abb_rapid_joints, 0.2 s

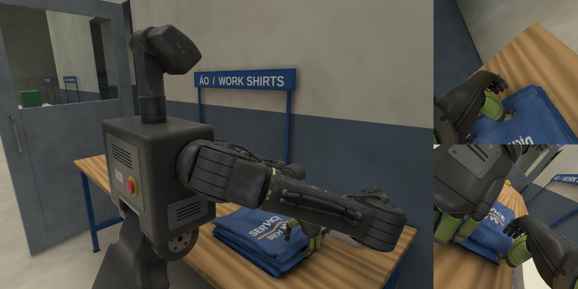R joints 64 45 -80 67 135 -64 -92, 510 -180 96, 1 32 -95, -3 95 32, 51, tips 15 14 124, 21 79 126, 4 79 125, -12 80 122, -28 82 109. L joints 70 -12 -90 70 72 -69 -5, 375 -194 91, -1 32 -95, -4 95 32, 51, tips 15 -14 124, 21 -80 125, 4 -80 125, -12 -80 122, -27 -82 110. Torso joints 474. Base. Camera -263 -591 619, 61 75 -26, 77 -64 -3
T_ROB_R: MoveAbsJ [64.1,45.0,-80.4,67.3,135.4,-63.7,-92.4], vmax, fine, tool0;
T_ROB_R: g_MoveTo 50.6;
T_ROB_R: Set_thumb [14.7,13.7,124.0];
T_ROB_R: Set_index [21.1,79.4,125.5];
T_ROB_R: Set_middle [3.9,79.2,125.3];
T_ROB_R: Set_ring [-12.2,79.8,121.6];
T_ROB_R: Set_little [-27.7,81.9,109.4];
T_ROB_L: MoveAbsJ [70.4,-11.9,-89.6,70.5,71.9,-69.2,-5.3], vmax, fine, tool0;
T_ROB_L: g_MoveTo 50.8;
T_ROB_L: Set_thumb [15.2,-13.9,124.5];
T_ROB_L: Set_index [20.8,-79.6,124.9];
T_ROB_L: Set_middle [3.6,-79.7,125.1];
T_ROB_L: Set_ring [-12.4,-79.8,121.6];
T_ROB_L: Set_little [-27.4,-81.8,109.5];
Set_torso [473.9];
Set_base [0.0,0.0,0.0];

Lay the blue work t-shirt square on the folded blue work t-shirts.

T_ROB_R: MoveAbsJ [67.2,46.2,-81.3,69.7,134.4,-64.2,-88.9], vmax, fine, tool0;
T_ROB_R: g_MoveTo 50.2;
T_ROB_R: Set_thumb [14.7,13.4,124.2];
T_ROB_R: Set_index [21.1,79.5,125.4];
T_ROB_R: Set_middle [3.9,79.5,125.1];
T_ROB_R: Set_ring [-12.6,79.7,122.0];
T_ROB_R: Set_little [-27.5,81.7,109.1];
T_ROB_L: MoveAbsJ [71.9,-11.3,-87.6,72.9,72.6,-70.3,-4.1], vmax, fine, tool0;
T_ROB_L: Set_thumb [15.1,-13.2,123.8];
T_ROB_L: Set_index [21.0,-80.2,124.9];
T_ROB_L: Set_middle [3.6,-79.6,125.1];
T_ROB_L: Set_ring [-12.4,-79.9,121.6];
T_ROB_L: Set_little [-27.3,-82.0,109.5];
Set_torso [473.0];
Set_base [0.0,-0.1,0.0];
